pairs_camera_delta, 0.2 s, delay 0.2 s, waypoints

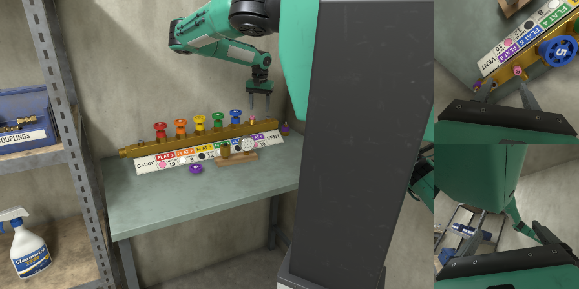R 332 -57 714, -77 -64 -1, 57 -69 44, 110. L 186 -164 1325, 5 87 49, -90 -17 40, 60. Base. Camera 609, -2 -89 -45

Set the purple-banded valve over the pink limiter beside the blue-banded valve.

R: position x=+0 y=+0 z=+1 rotation rx=+0.0 ry=-0.1 rz=-0.4 | L: position x=+87 y=-4 z=+34 rotation rx=-2.0 ry=+13.4 rz=+8.4 | base forward=+0 left=+0 turn_left=+0.0
